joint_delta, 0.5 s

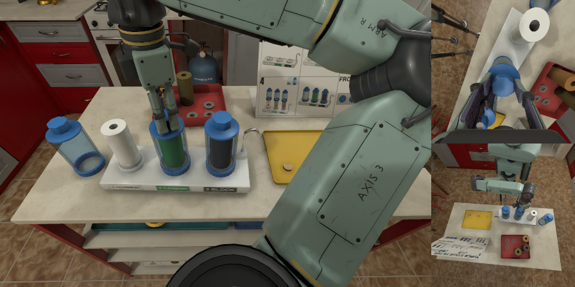R joints 37 120 -60 114 -51 101 140, 520 191 204, 1 0 -100, 78 63 1, 42. Torso joints 605. Base. Head 13 48. Camera 233 17 473, 65 15 -74, 22 -98 0

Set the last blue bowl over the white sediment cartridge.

R496504510486506513507515 E499500
